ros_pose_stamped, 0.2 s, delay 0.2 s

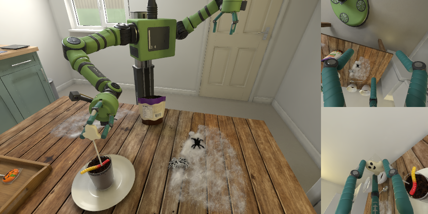R 648 -525 989, 88 -48 3, -41 -78 -46, 47. L 456 192 1158, 0 0 -100, 0 100 0, 102. Camera 1001 -543 1253, -71 46 -53, 53 85 0
right_pose: {position: {x: 0.6476, y: -0.5247, z: 0.9887}, orientation: {x: 0.613, y: -0.329, z: 0.719, w: 0.007}}
right_gripper: {position: 0.0469}
left_pose: {position: {x: 0.4556, y: 0.1917, z: 1.1575}, orientation: {x: -0.001, y: 1.000, z: 0.000, w: 0.000}}
left_gripper: {position: 0.1020}

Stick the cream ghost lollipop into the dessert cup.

right_pose: {position: {x: 0.6474, y: -0.5244, z: 0.9464}, orientation: {x: 0.612, y: -0.329, z: 0.719, w: 0.005}}
right_gripper: {position: 0.0345}
